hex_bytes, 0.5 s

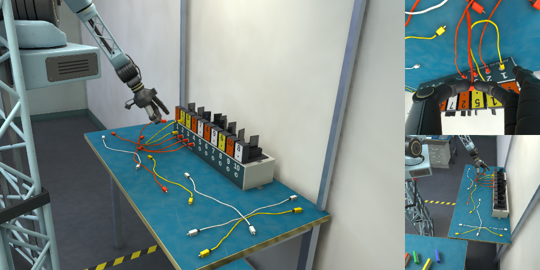R -187 536 1528, 53 85 4, -4 -3 100, 6, tips 0 -17 158, 30 95 176, 0 13 160, -30 95 177. Camera 1493, 1 37 93, 100 -4 0

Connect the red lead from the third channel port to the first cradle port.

889A829005F080E433FFF800800800800800800800800800800800800
